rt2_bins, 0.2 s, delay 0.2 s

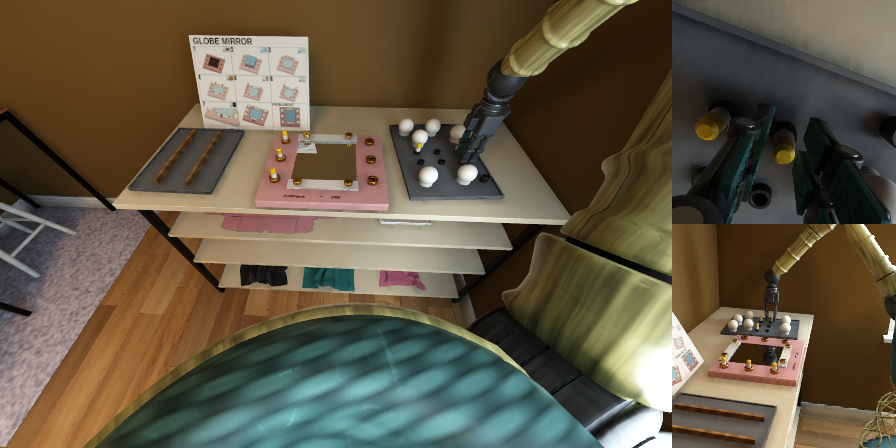R 604 -645 44, 1 1 -100, -97 26 0, 28. Base. Head -19 52. Camera 121 -26 521, 58 -20 -79, -33 -94 0

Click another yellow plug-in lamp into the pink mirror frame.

0 128 128 128 128 128 128 192 128 128 128 128 128
